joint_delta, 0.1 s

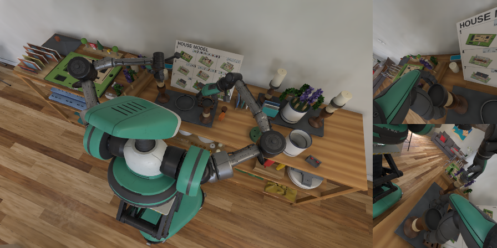R joints 116 55 -93 101 129 -75 -56, 473 -129 972, 0 0 -100, -17 99 -1, 64, tips 15 7 125, 24 85 125, 6 86 126, -10 41 65, -21 39 59. L joints 141 40 -110 109 84 -101 111, 521 175 1021, 0 0 -100, -65 -76 0, 63, tips 15 -8 125, 24 -86 126, 6 -86 125, -10 -40 66, -21 -39 59. Torso joints 172. Base. Camera -127 -265 1815, 45 20 -87, 37 -93 -2

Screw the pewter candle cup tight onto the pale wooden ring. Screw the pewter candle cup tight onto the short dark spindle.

R500500500500500500500496t500502500i500496500m500496500r500499501l501500500 L500500500500500500500497t500498500i500502500m500503500r500500500l500500500 B500500500
